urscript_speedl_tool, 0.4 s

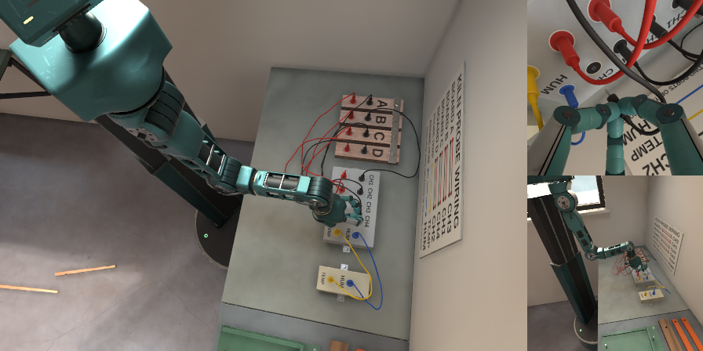R 129 1121 262, 70 71 1, 69 -68 26, 1, tips 0 -2 148, 10 6 151, -10 6 150. Base. Camera 1247, -13 93 34, 99 14 0

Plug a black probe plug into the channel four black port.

speedl(in_tool([0.009, -0.032, 0.033, -0.05, 0.04, 0.13]), a=5)
rq_move(213)
set_thumb([0.000, 0.000, 0.000])
set_index([0.000, 0.000, 0.000])
set_middle([0.000, 0.000, 0.000])
set_base([0.000, 0.000, 0.000])
